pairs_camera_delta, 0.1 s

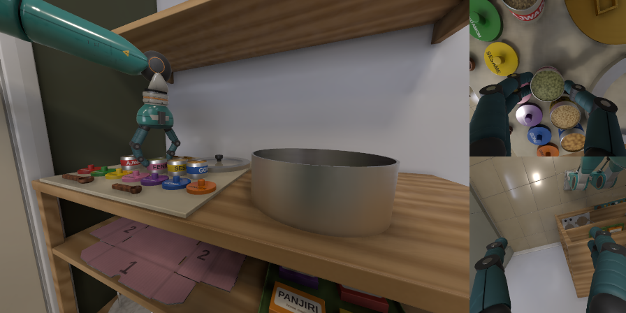R 388 -74 -183, 0 99 15, -82 -9 56, 126, tips 0 -75 146, 12 74 147, -12 74 147. L -222 7 446, -11 96 25, 70 -10 71, 47, tips 0 33 145, 12 -31 147, -12 -32 146. Base. Head 34 9. Camera 121, 0 -99 -15

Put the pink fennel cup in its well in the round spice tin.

R: position x=+0 y=+0 z=+0 | L: position x=+0 y=+0 z=+0 grip=-16 thumb thumb_x=+0 thumb_y=-16 thumb_z=-4 index index_x=+0 index_y=+13 index_z=-3 middle middle_x=+0 middle_y=+13 middle_z=-3 | base forward=+0 left=+0 turn_left=+0.0
